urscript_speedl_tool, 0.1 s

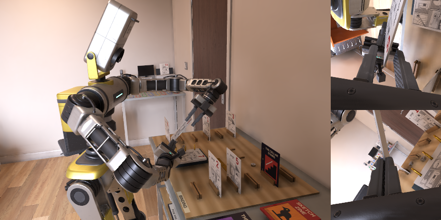R 11 456 1037, 26 -17 95, 74 67 -8, 1. L 97 363 1059, -67 72 -21, 74 67 -8, 26. Base. Camera 604, -1 27 96, 100 5 0

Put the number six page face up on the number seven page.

speedl(in_tool([0.000, 0.000, 0.000, 0.00, 0.00, 0.00]), a=5) # right
rq_move(255) # right
speedl(in_tool([0.000, 0.000, 0.000, 0.00, 0.00, 0.00]), a=5) # left
rq_move(194) # left
set_base([0.000, 0.000, 0.00])
